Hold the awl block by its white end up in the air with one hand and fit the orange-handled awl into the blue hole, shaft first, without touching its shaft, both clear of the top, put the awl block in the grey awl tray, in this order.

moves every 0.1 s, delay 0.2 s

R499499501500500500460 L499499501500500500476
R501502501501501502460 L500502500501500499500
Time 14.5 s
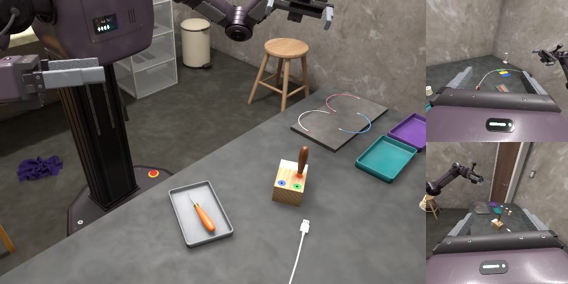C537 R457551364592507538538471412110e348589382 L541550422479507403403483520110e518592534

R504506501502502504460 L500506499502500499500
R509512501503503508500 L501511497504500498500
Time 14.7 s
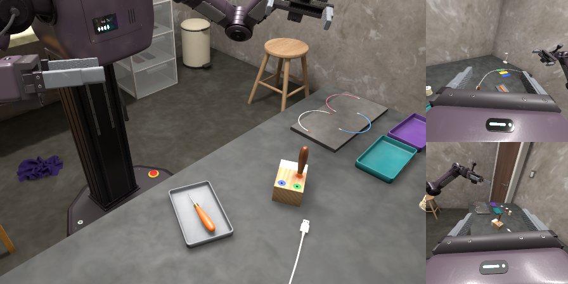C537 R457551364593508537538472412110e348589382 L541551421479508403403484520110e518591534

R513518501505504512460 L502517494506501497500
R516523502506506514460 L502520492507501497500
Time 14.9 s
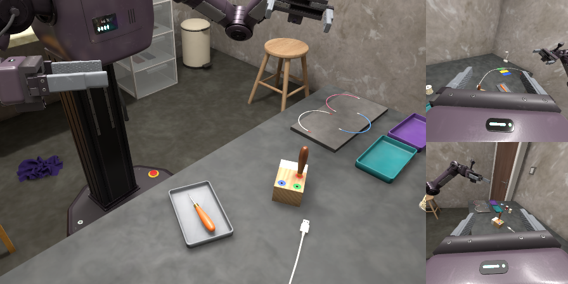C537 R459554364593512535537476410088e348588381 L541553421479511403403484520096e519591535

R517525502507507514467 L502522491508501496500
R516524501507508515500 L502522492508501496500
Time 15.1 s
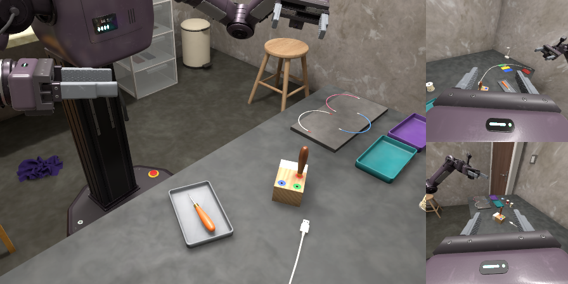C537 R463559364592521532536484408059e348585379 L541558418478517404403485520086e520589534

R516524501507509515500 L502522492508500496500
R516524501507509514500 L502522492508500496500
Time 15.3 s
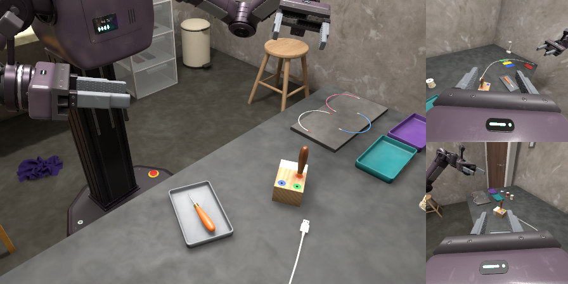C537 R467565364591530528531493405040e348582377 L542563416478523405403487520086e522587533

R516524501506509514500 L502522492508501496500
R515524501506510514500 L502522492508502496500
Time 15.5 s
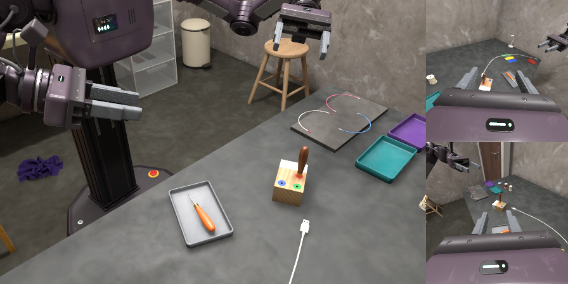C537 R471570364589538524525502403040e349579374 L543568414479530407402489519086e523586532

R514523500506511514500e516488484 L501521492508501496500
R513522500506511513500 L501521493508501496500e508489492
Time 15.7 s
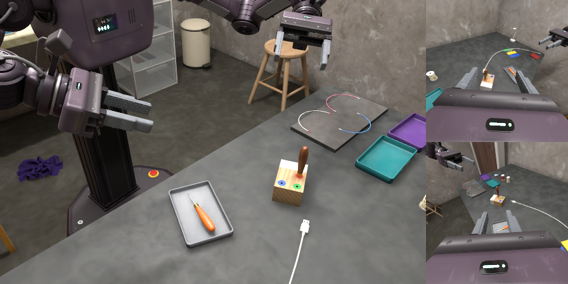C537 R475576364586547519517509402040e350574371 L544573412478536409402490520086e525584530

R513522501505512513500 L501521493509501496500e508488493
R513522501505513513500 L502520494508501496500
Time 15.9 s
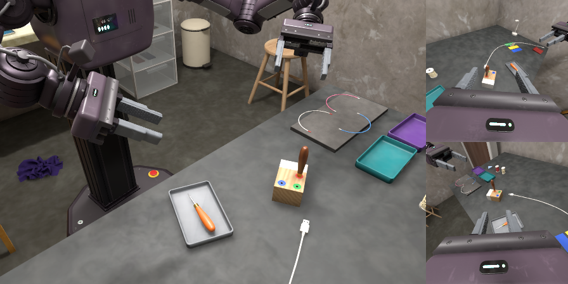C537 R478581364582555515508515401040e355573367 L544578410478542412402492520086e526582529

R512521500505513512500 L501520493508502496500
R512521500505513512500e530498488 L501519493508502497500e507488489
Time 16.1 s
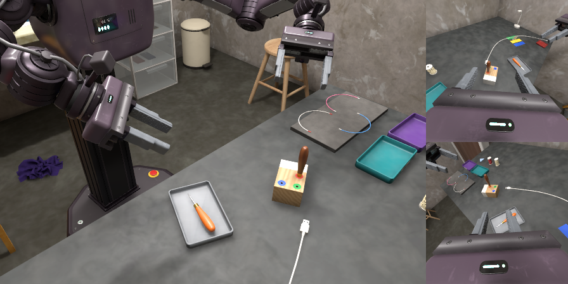C537 R481586364577563509496519402040e361574365 L544583409479549415402494520086e528580527

R511521500504513512500e529490487 L501519494508501497500e507486490
R510519500503513512500e529489489 L501518495508501496500e507488489
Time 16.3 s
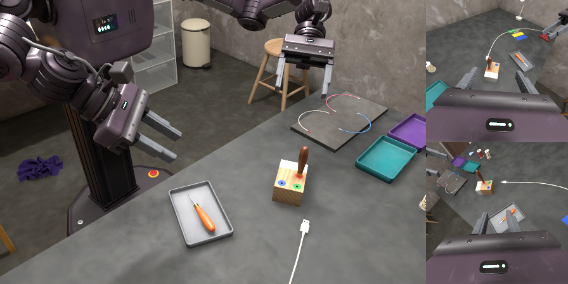C537 R484591364572570504484522404040e368574362 L545588407479554419403494522086e529578524

R509519500503514511500e530489490 L500517494508502496500e506488486
R509519499503515510500e530488491 L501517494508502496500e505489484
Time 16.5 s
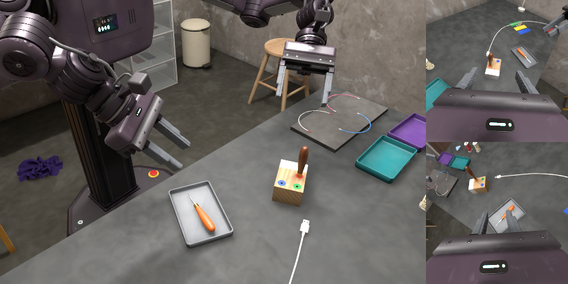C537 R487596364565576499473522406040e374571360 L545592405480560423403496522086e531575522

R508518499503515510500e531487493 L500517494508501496500e505489483
R507517499502515510500e533485494 L500516495509501496500e505487484
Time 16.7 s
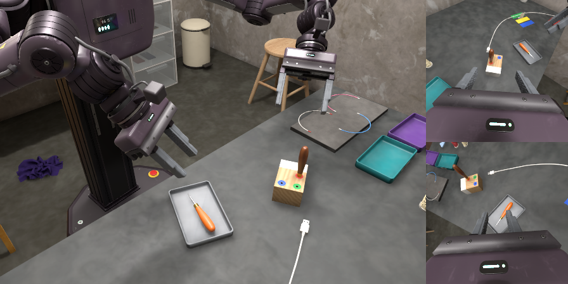C537 R489600363558581494460521411040e380569358 L546596404480565427403497524086e532573519

R506516499501515510500e533484495 L500515495508502497500e505485483
R505516498501516510500e533482497 L500515496508502497500e504485483
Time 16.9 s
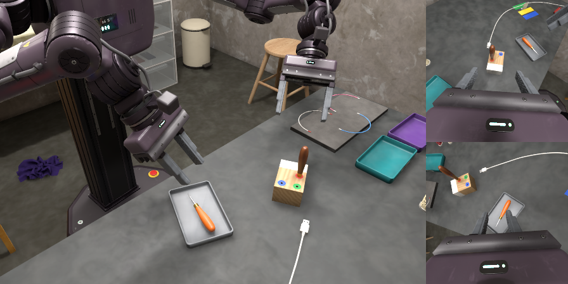C537 R491604363551585489449519416040e387565357 L546600402481571432403498524086e533570516

R505515498501516509500e532476498 L500514496508502496500e503485482
R504513499500516509500e531472499 L499513496508502497500e502486481
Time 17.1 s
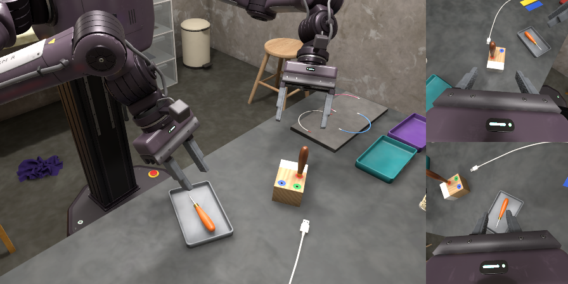C537 R492608362542589484438516423040e394561356 L546603401482575436403498526086e534567513

R502512498499515508500e530473502 L498512497508502497500e501488481
R501510498499513507500e526477504 L498510497507501497500e500490482
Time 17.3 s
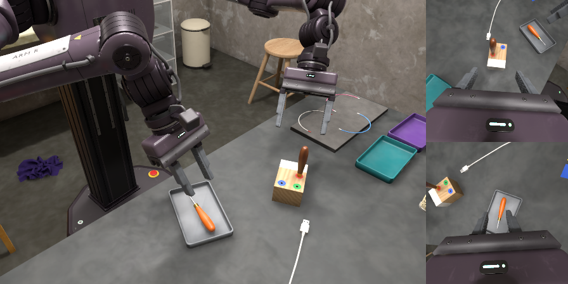C537 R493612362534592479428511432040e400555356 L546607400482579442404499527086e535564509

R500508498499512506500e524481505 L499508498506501497500e500490484
R499506498499510505500e520485505 L499506498504501498500e500492486
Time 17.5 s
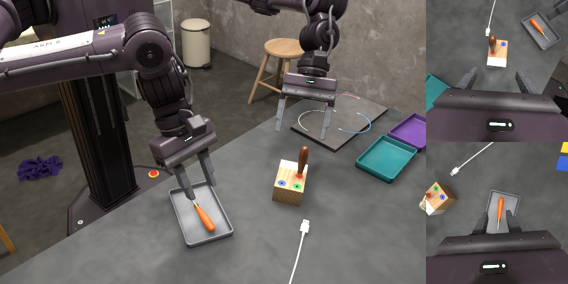C537 R494614361526593475421506440040e406550357 L546609399484583446404499528086e535561506

R499506499499507503500e516489505 L499505499503501499500e500492488
R500505500499505502500e513493504 L498505499503501499500e499493490
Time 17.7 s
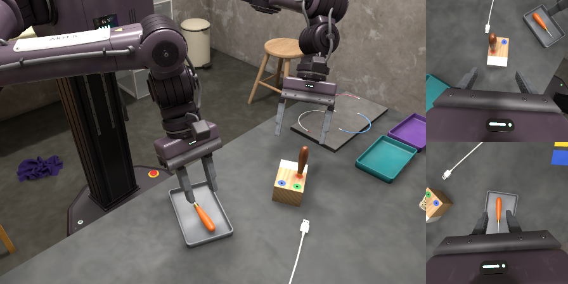C537 R494616360520594473416503446040e410546358 L546611399484585449404500529086e535559504

R500504500499504502500e510495504 L498503499e500495490
R499502499e507497502 L498502499501500499500e499498495
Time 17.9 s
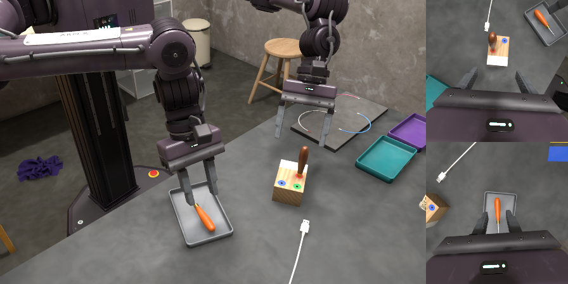C537 R494617360518594471414501450040e413544359 L546612398484586451405500530086e535558502

R499500500 L499500500e499500496
Le499500497
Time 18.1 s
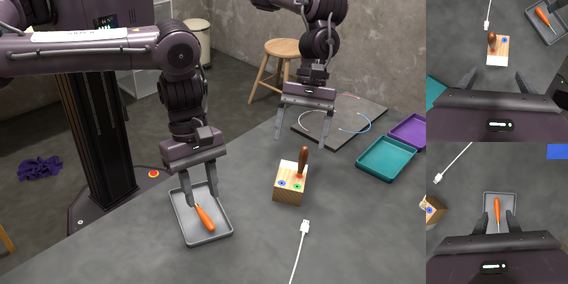C537 R494618360516594470413500451040e414543359 L546613398485587452405500530086e535557502

hold
hold
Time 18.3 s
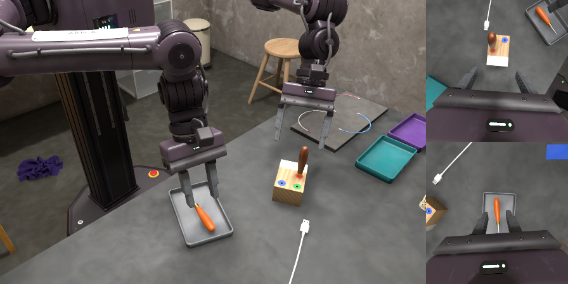C537 R494618360516594470413500451040e414543359 L546613398485587452405500530086e535557502

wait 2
L498499501
R499498501
hold
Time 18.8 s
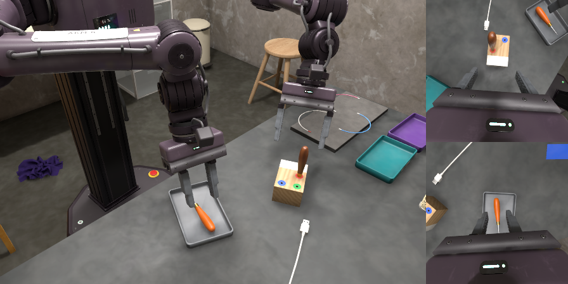C537 R494618360516594470413500451040e414543359 L546613398485587452405500530086e535557502

R499499501
hold
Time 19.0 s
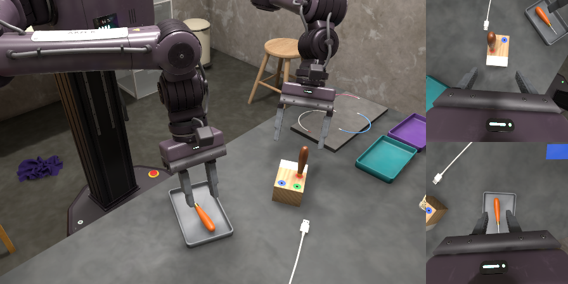C537 R494618360516594470413500451040e414543359 L546613398485587452405500530086e535557502

R499501500 L499500500
R500504498 L498504496
R501509496500501500500e505498502 L497510492500500501500
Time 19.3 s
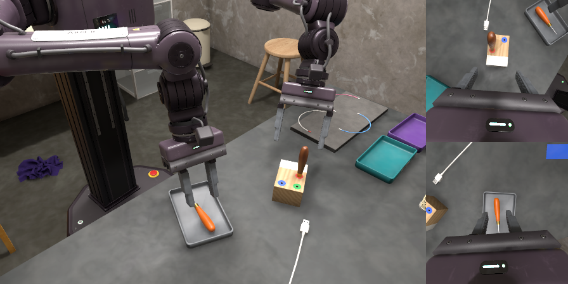C537 R494618360516594470413500451040e414543359 L546613398485587452405500530086e535557502

R502514495e504497502 L496516490
R503516495e506497503 L495519490
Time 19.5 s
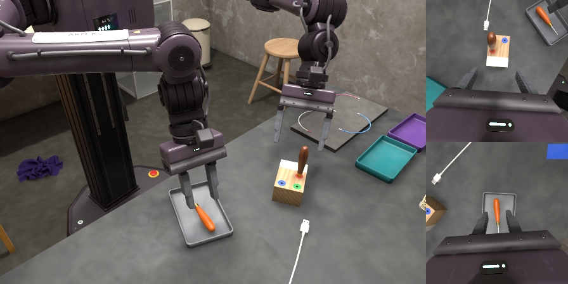C537 R494620359516594470412500452040e414543359 L545615396484586452405500530086e534558500

R502515496e506496502 L495518490e495507488
R501512496e506500502 L496517492
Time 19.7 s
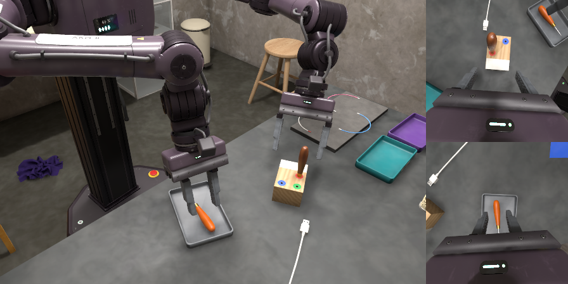C537 R495624358516594470412500452040e415542360 L545619393484586452405499530086e534560497

R501510497 L497511493
R500510498 L496511496
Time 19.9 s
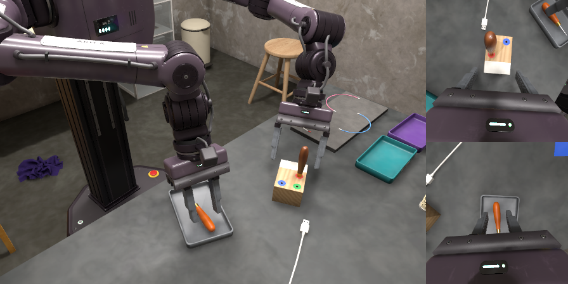C537 R496626357516594470412500452040e416541360 L544623391484586452405499530086e533561495

R501505499 L497506496
R500503499 L498504498
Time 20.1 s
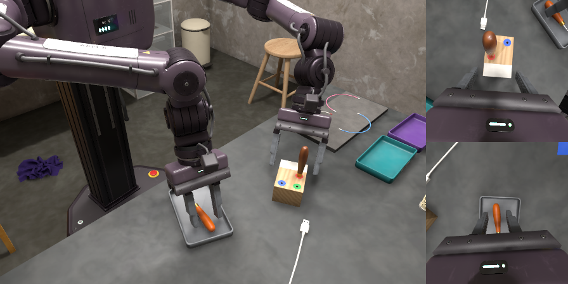C537 R496629356516594470412500452040e416543360 L543626390484587452405499530086e532562494

R499501500
hold
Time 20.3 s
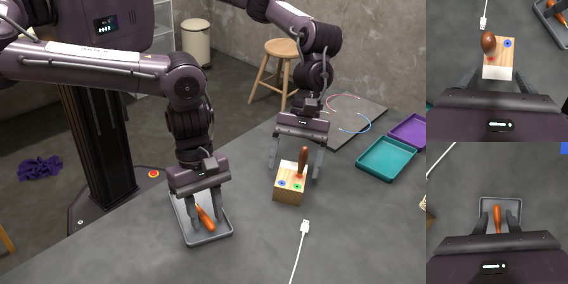C537 R496630356516594470412500452040e417543360 L543627389484586452405499530086e532563493

R499499501500500500460 L499499501500500500460
L499499501500500500460
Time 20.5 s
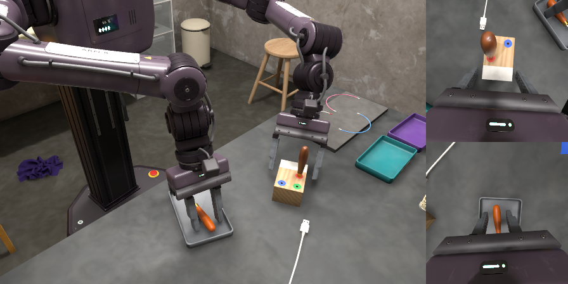C537 R496630356516594470412500452040e417543360 L543627389484586452405499530086e532563493

L499499501500500500460
hold
hold
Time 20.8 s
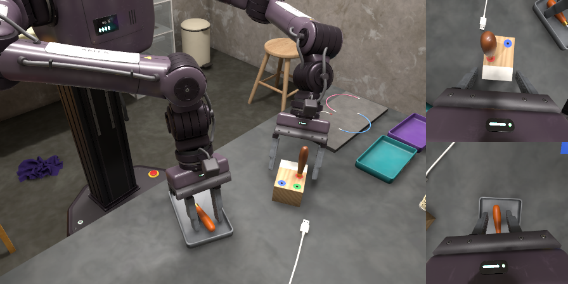C537 R496630356516594470412500452035e417543360 L543627389484587452405499530086e532563493

L499499501500500499460
L499499501500500499460
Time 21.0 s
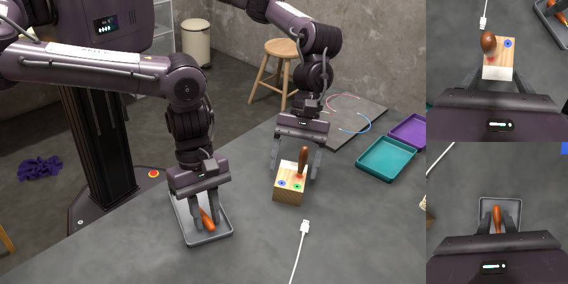C537 R496630356516594470412500452017e417543360 L543627389484586452405499530065e532563493

L499499501500500500490
L499499501500500500490
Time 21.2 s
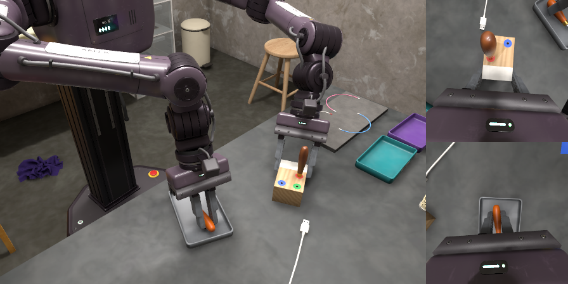C537 R496630356516594470412500452017e417543360 L543627389484587452405499530060e532563493

L499499501500500500490
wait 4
R498493500 L498495500
R497487498500500499500 L496490500
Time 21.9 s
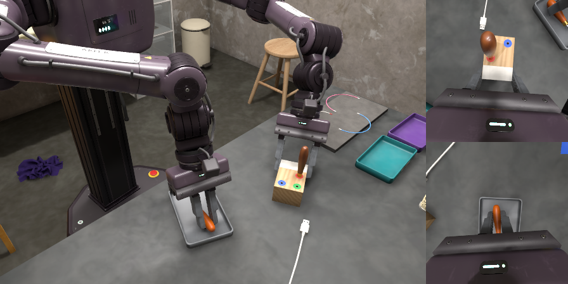C537 R496630356516594470412500452017e417543360 L543627389484587452405499530060e532563493

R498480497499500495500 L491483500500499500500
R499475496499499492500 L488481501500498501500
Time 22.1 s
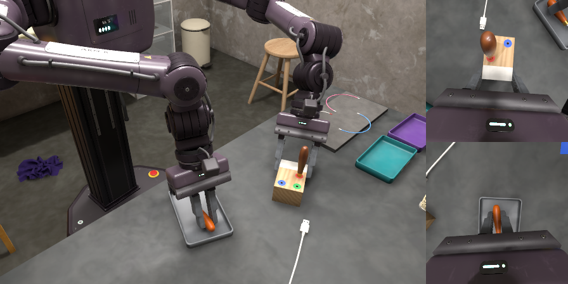C537 R496628355516594470412500452017e415542360 L543626389484587453405499530060e532562493

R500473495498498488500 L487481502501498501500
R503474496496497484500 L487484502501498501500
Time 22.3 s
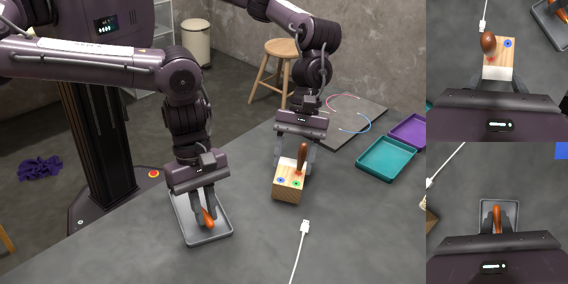C537 R496624355521593470412504452017e411540358 L541623389485587453404499529061e532561494

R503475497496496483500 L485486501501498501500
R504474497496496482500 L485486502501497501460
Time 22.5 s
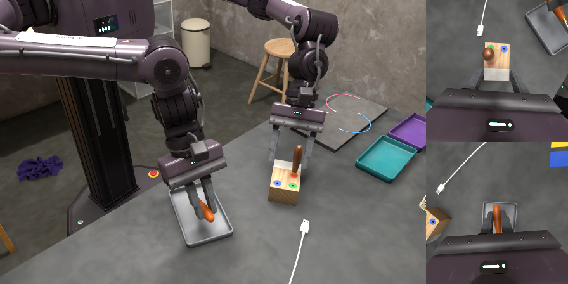C537 R496618353531590468414512450017e403540356 L538619389485587453404498527061e533560494

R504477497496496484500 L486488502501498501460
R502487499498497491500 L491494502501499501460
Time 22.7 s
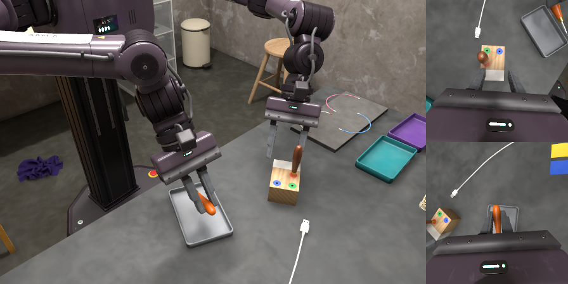C537 R497612353543584467418521447017e395540355 L535616389485587453403497526050e533560495

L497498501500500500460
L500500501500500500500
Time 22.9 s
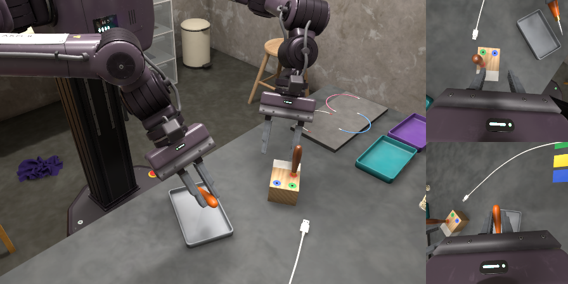C537 R498608352553578466422528444017e390541355 L532613389485587454403496524050e533559494

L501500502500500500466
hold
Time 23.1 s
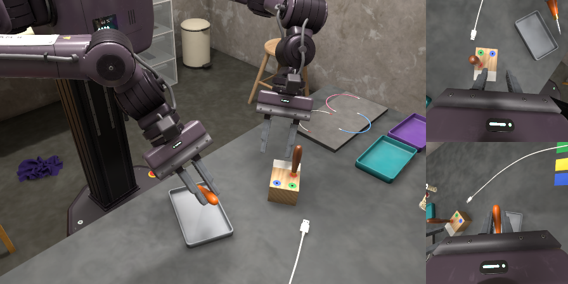C537 R498608352554578467423529444017e390541355 L532613389485587454403497524027e533559494

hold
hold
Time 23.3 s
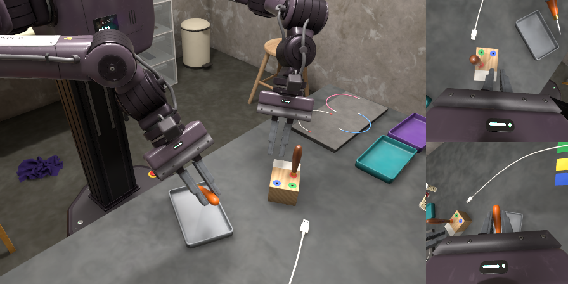C537 R498608352553578467423529444017e390541355 L532614390485588454403496524000e533559494

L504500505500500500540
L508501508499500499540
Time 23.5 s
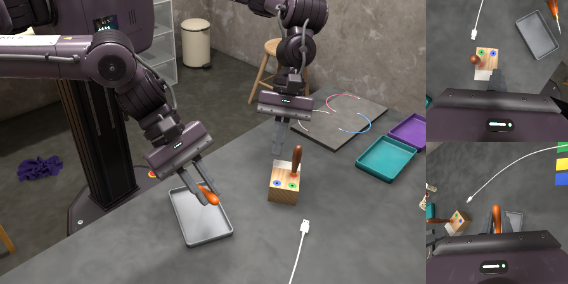C537 R498608352554578467423529444017e390541355 L532613390485587454403496524000e533559494

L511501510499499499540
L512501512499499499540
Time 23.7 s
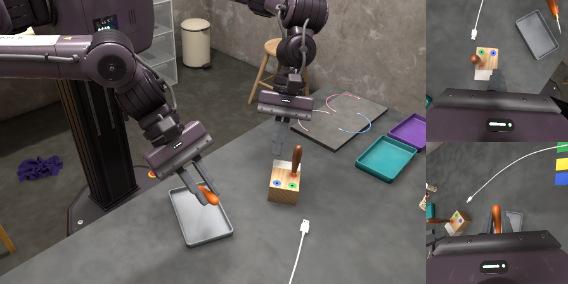C537 R498608352553578467423529444017e390541355 L534614391486588454403497524000e533559496

L511501511499499499540
L509500509499499499540
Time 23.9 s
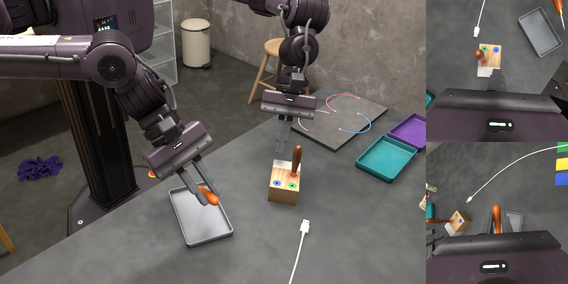C537 R498608352553578467423529444017e390541355 L536614393487587453403498523000e534560499

L507500507499500499540
L506500506499500499540
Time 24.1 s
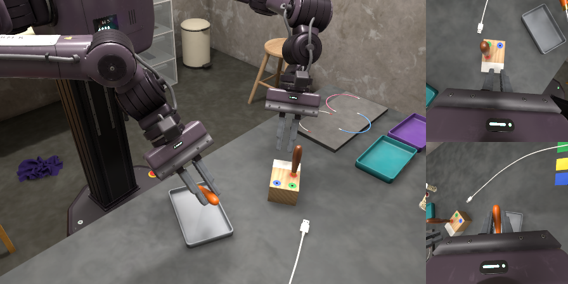C537 R498608352553578467423529444017e390541355 L539614395488587452403499523028e534560501

L504500504499500500537
L502499503
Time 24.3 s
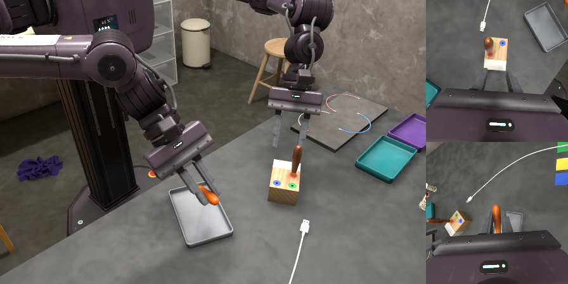C537 R498608352553578467423529444017e390541355 L540615396488587452403500523057e535560503

hold
hold
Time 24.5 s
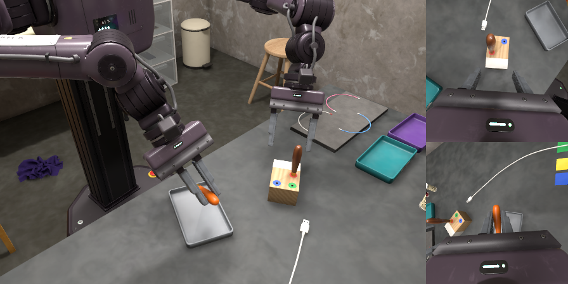C537 R498608352553578467423529444017e390541355 L541615397488586451403500523085e535560503

hold
L499504498500500499500
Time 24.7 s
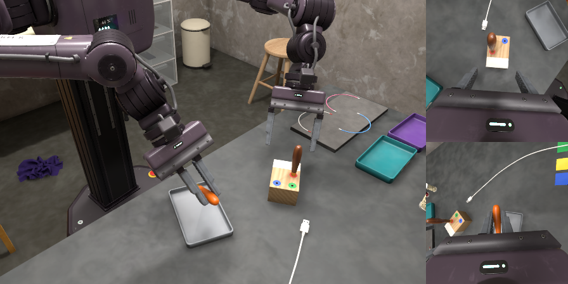C537 R498608352553578467423529444017e390541355 L541615397488586451403500523086e535560503

L498510496
L497515493
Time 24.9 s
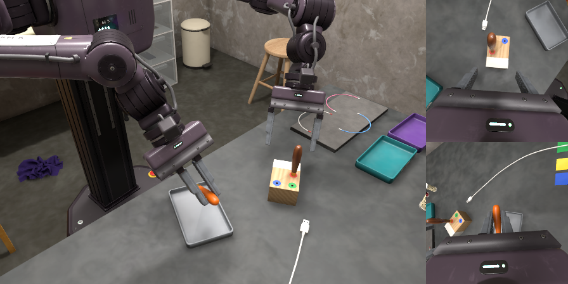C537 R498608352553578467423529444017e390541355 L541615397489587451403500523086e535560503

L497517491
L497516491
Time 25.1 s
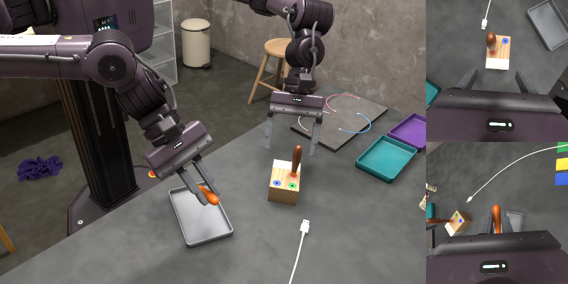C537 R498608352553578467423529444017e390541355 L541619395489587451403500523086e534562501

L498513493
L498511495
